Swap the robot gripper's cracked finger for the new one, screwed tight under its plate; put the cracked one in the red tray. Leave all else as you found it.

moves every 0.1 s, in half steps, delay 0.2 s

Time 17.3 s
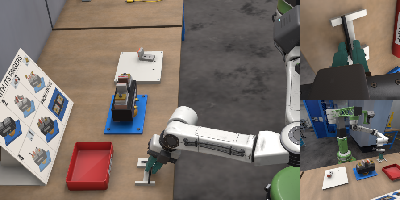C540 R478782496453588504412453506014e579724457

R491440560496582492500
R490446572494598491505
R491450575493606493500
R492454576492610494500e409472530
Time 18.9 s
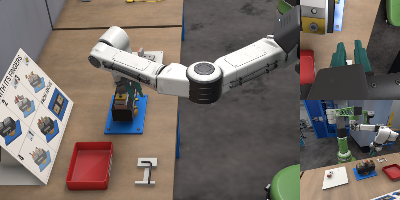C540 R468746549520598503596479517019e520695492

R478478568505610511500
R477480570506610509500e477486552
R477482570509610509500e482486546
R478486571510610507500e484488545
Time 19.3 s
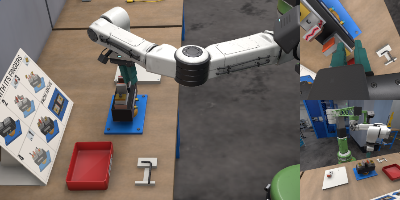C540 R463741563510599493580487441019e513690505

R480496572511610505500e484500545
R480502572510608503500e487512542
R484518560509590501500e487520538
R490538545507568500500e490526527
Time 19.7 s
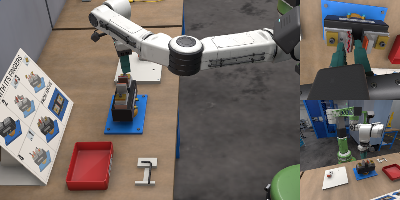C540 R458739578501600495512495401019e509688515

R495538524506540499500
R499526509
R499516502
hold
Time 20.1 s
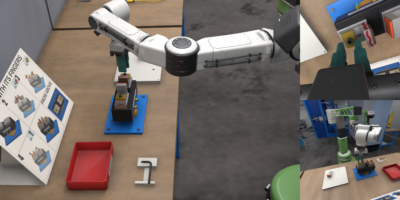C540 R456746586500600500470500405019e507692522

hold
hold
R503510500
R500520500
R500522500
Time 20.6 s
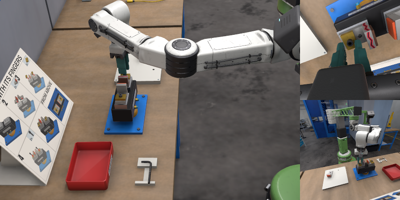C540 R456747586500600500470500404019e507694522

R500518500
R500510500
hold
hold
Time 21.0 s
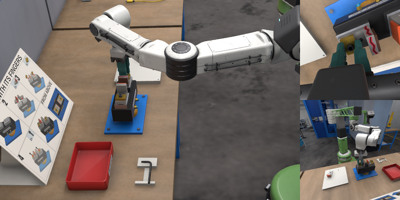C540 R456752586500600500470500404019e507696521

R500498500500500500481
hold
hold
hold
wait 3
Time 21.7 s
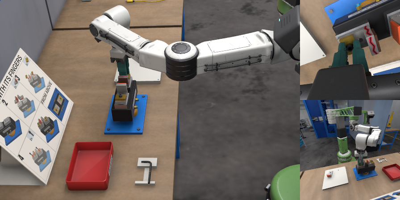C540 R456752586500600500470500404013e507697522

hold
R500500500500450500500
R500500500500400500500
R500500500500380500500
R502500501500378500500
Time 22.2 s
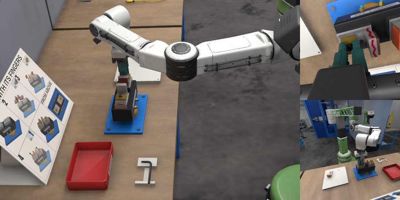C540 R456752586500600500494500400012e507697522

R502500501500378500500
R502500501500378500500
R502500501500378500500
R500500503500376500500
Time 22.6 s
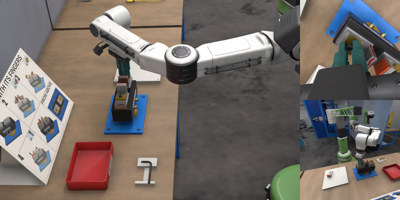C540 R456752586500600500574500433012e507699521

R499500502500376500500
R499500502500378500500
R499500502500378500500
R498500503502378501500
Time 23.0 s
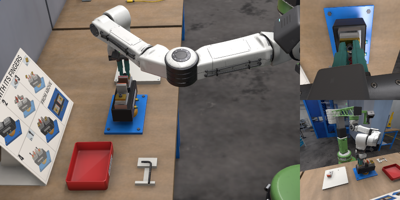C540 R456752586500600500599500516012e507702522

R498500503502378501500
R496500502502376501500
R496500502500376500500
R497500500499378502500e497432493
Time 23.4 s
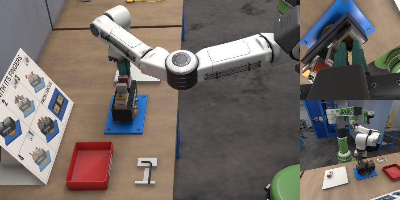C540 R456752586501600500549500587012e507705522

R497500500500378503500
R497500500500376503500e499462494
R497498500500376500500
R497498500500376500500e499496502
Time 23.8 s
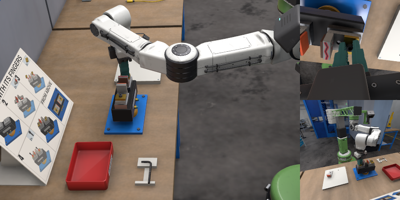C540 R456752586500600500462500593012e507698521

R497498500500376500500
R498498499499378502500e498498499
R498498499499378502500
R498498499499386502510
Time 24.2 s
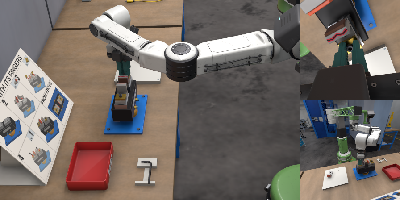C540 R456752586501600500404501528012e507697522

R498498499500426500506e498496499
hold
hold
R498500499499500502500
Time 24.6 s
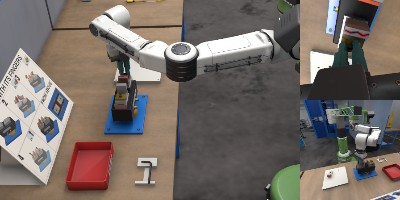C540 R456752586501600500407501463012e507697522

R500500500
hold
hold
R502500501500550500500
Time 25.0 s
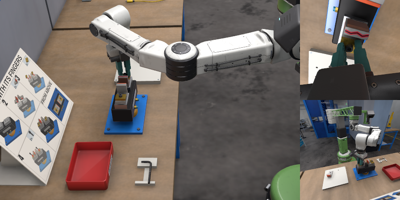C540 R456752586500600500407500463018e507697522

R502500501500600500500e498500499
R500498500500620500500
R500498500500620500500
R500500500500622500500
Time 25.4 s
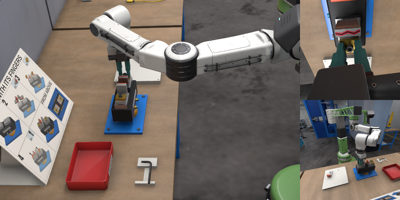C540 R456752586500600500400500508018e507697522

R500500500500622500500
R500498500500622500500
R500500500500622500500
R500500500500620500500
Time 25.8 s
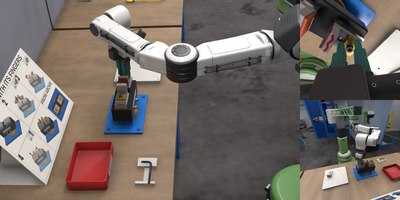C540 R456752586500600500443500582018e507698521

R502500501500620500500
R502498501500622500500
R501498498500622500500
R500498500499622502500
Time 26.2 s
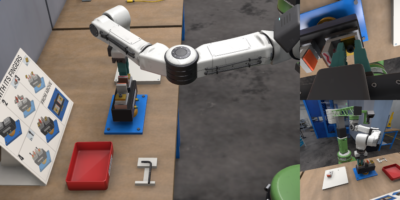C540 R456752586500600500528500596018e507700521

R500500500499622502500
R502500501500622500500
R500500500500620500500
R500500500500620500500
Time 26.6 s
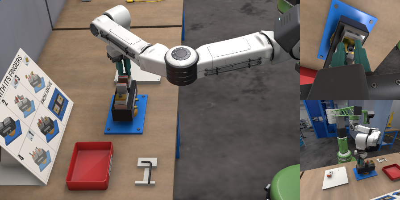C540 R456752586500600500592500538018e507700522

R500500500500622500500
R500498500500622500500
R502498501499622502500
R502500501499622502500
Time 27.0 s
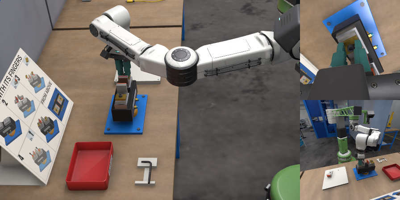C540 R456752586500600500588500452018e507701522

R500500500500614500482
R500498500500572500500
R500498500
R500498500500504500500
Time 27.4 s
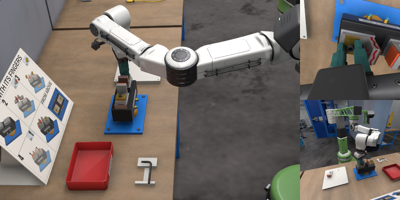C540 R456752586500600500524500403018e507702522

Re500452493
Re500452493
R500500500502492501500
R500500500502450501500
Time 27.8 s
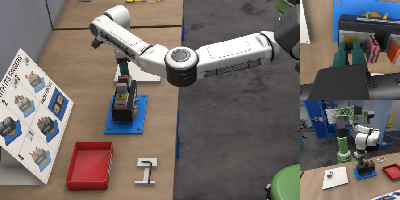C540 R456752586500600500519500402012e507702522

R500500500500406500500
R500500500500384500500
R499500502500378500500
R499500502500378500500
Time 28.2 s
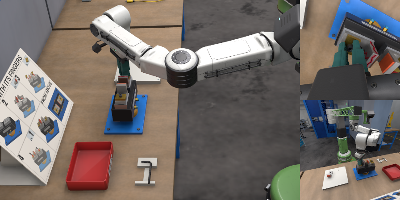C540 R456752586500600500561500420012e507703522

R499498502500378500500
R499498502500378500500e497434490
R499498502500378500500
R498498499500378500500
